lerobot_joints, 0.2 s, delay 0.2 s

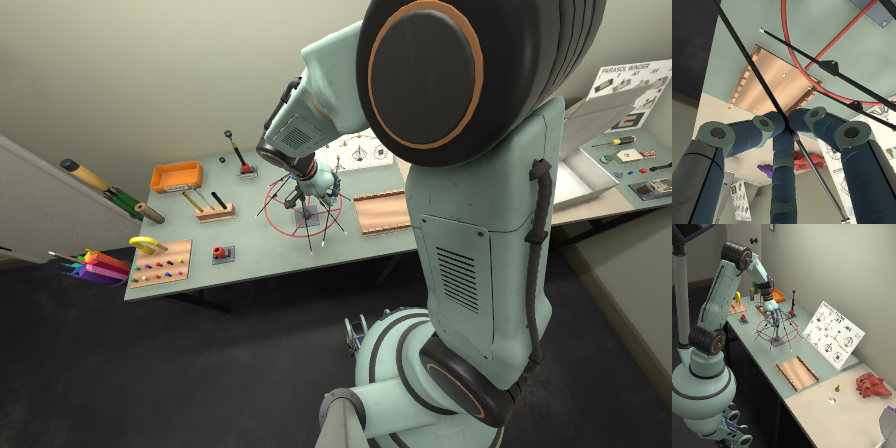R joints -32 23 109 -32 55 52, 400 143 234, 7 -40 -91, 100 3 6, 2, tips 0 -8 146, 10 6 147, -7 3 146. Torso joints 283. Base. Camera 34 199 774, 45 -8 -89, -18 -98 0
{"j1.pos": -31.7, "j2.pos": 22.7, "j3.pos": 109.4, "j4.pos": -32.1, "j5.pos": 55.4, "j6.pos": 52.3, "grip.pos": 1, "thumb_x.pos": 0.0, "thumb_y.pos": -7.8, "thumb_z.pos": 146.0, "index_x.pos": 10.2, "index_y.pos": 6.1, "index_z.pos": 147.1, "middle_x.pos": -6.6, "middle_y.pos": 3.4, "middle_z.pos": 146.1, "t1.pos": 282.8, "forward.pos": 0.0, "left.pos": 0.0, "turn_left.pos": 0.0}

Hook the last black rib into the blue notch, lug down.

{"j1.pos": -50.4, "j2.pos": 27.3, "j3.pos": 106.1, "j4.pos": -49.1, "j5.pos": 59.1, "j6.pos": 91.7, "grip.pos": 0, "thumb_x.pos": 1.0, "thumb_y.pos": -3.8, "thumb_z.pos": 144.0, "index_x.pos": -0.7, "index_y.pos": -0.9, "index_z.pos": 140.1, "middle_x.pos": 1.3, "middle_y.pos": 2.4, "middle_z.pos": 142.1, "t1.pos": 282.8, "forward.pos": 0.1, "left.pos": 0.2, "turn_left.pos": 0.0}
